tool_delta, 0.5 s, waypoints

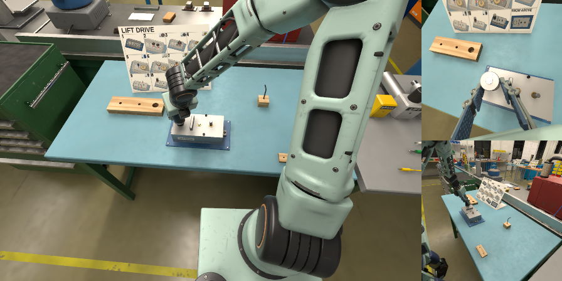R -125 549 474, -19 88 43, 91 0 41, 44. Base. Camera 693, 0 84 54, 100 0 0

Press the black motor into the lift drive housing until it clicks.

R495500508500500500490 B500500500
